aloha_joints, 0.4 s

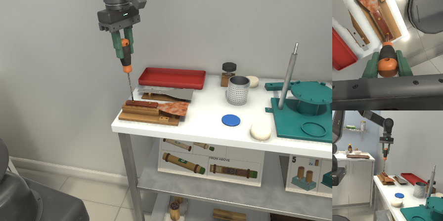R joints -1 26 85 0 69 105, 522 -55 221, 0 0 -100, -97 24 0, 31. Torso joints 489. Base. Camera -61 -446 492, 74 34 -58, 39 -92 -5
[-0.024, 0.446, 1.485, -0.004, 1.212, 1.837, 0.28, 0.489, 0.000, 0.000, 0.000]

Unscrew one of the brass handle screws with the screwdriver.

[-0.022, 0.449, 1.500, -0.001, 1.190, 1.528, 0.00, 0.489, 0.000, 0.000, 0.000]
